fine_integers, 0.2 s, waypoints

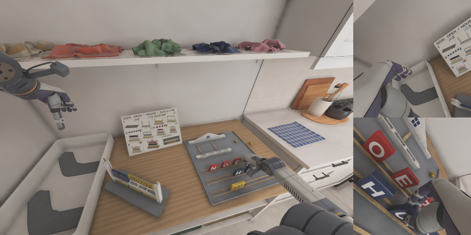R 362 -624 56, -3 -31 -95, 99 -11 1, 8, tips 15 35 125, 24 58 126, 6 59 125, -10 40 64, -21 39 58. L 592 200 510, 0 0 -100, -100 0 0, 96, tips 15 12 123, 21 -106 124, 4 -106 125, -13 -107 122, -28 -104 102. Base. Head -22 35. Camera 132 -33 745, 76 -30 -57, -37 -93 0
36217,-62392,5577,21644,19373,-3406,783,1502,3523,12470,2399,5755,12611,627,5856,12512,-988,3987,6425,-2122,3907,5821,59194,19995,51009,22217,-22200,0,9600,1507,1200,12308,2107,-10565,12424,400,-10619,12530,-1252,-10691,12154,-2812,-10438,10221,0,0,0,-3773,6119

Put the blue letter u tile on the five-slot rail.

36216,-62394,5605,21639,19373,-3407,0,1609,4910,12009,2220,4940,12306,612,5431,12321,-987,3984,6074,-2013,3903,5585,59181,20015,51015,22222,-22197,10,9600,1507,1200,12308,2107,-10565,12424,400,-10619,12530,-1252,-10691,12154,-2812,-10438,10221,0,9,1,-3767,6122
